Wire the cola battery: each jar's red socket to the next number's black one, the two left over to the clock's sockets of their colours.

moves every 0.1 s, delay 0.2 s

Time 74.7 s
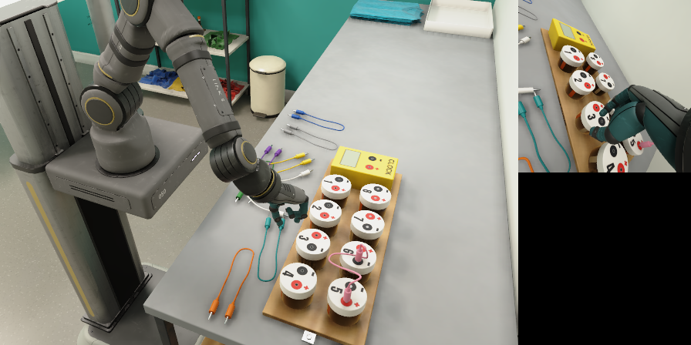C538 R515647398499600510599500516012t512521605i513557605m506537562e455550435

R495516512536517501500
R494518513535516500500
R494521513532515498500
R493525514528513497500
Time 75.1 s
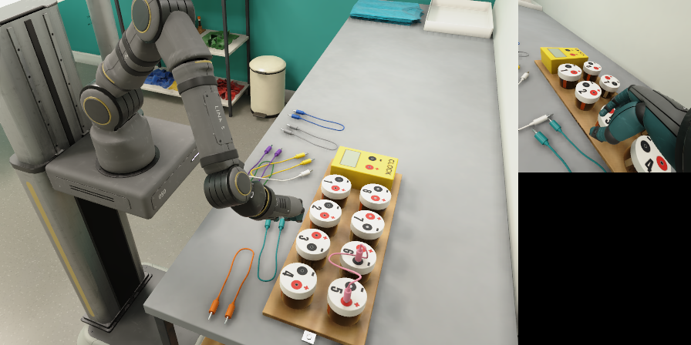C538 R513651404500589546600500499012t512521605i513557605m506537562e461555428

R494528514523511497500
R495529513517508498500
R496525510511505499500
hold
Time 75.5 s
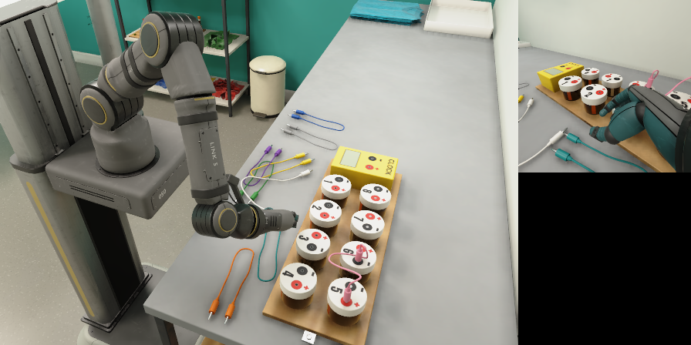C538 R512657409511570570599500485012t512521605i513557605m506537562e464563420

R499508503
hold
hold
hold
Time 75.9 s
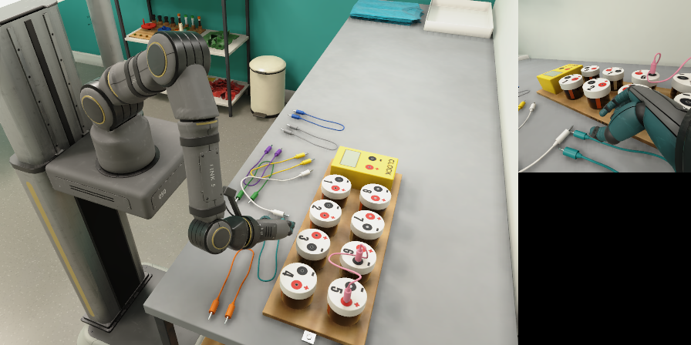C538 R511663412515563576598500480012t512521605i513557605m506537562e467568417

R501505505
R501511511
R503521519
R503527525e513515504
R504530525500501500500
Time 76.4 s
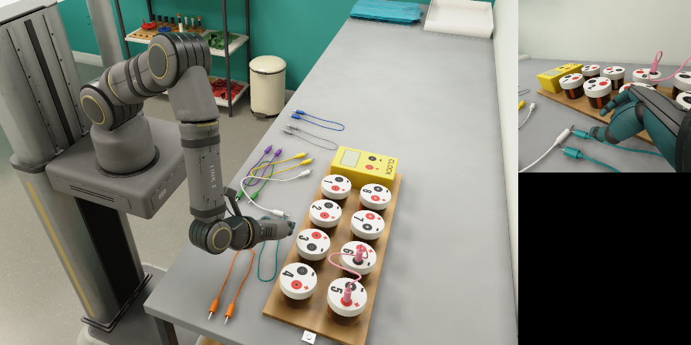C538 R512665413515563576598500480012t512521605i513557605m506537562e467569417

R503528521
R502525515
R501520510
R501513506
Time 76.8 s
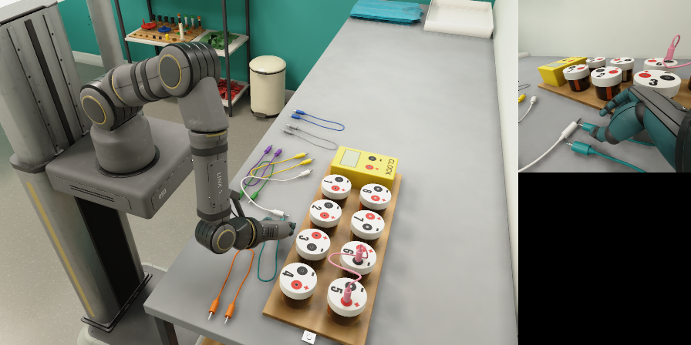C538 R513673420516563576598500480012t512521605i513557605m506537562e471574417

hold
hold
Ri499501500
Rt498500500
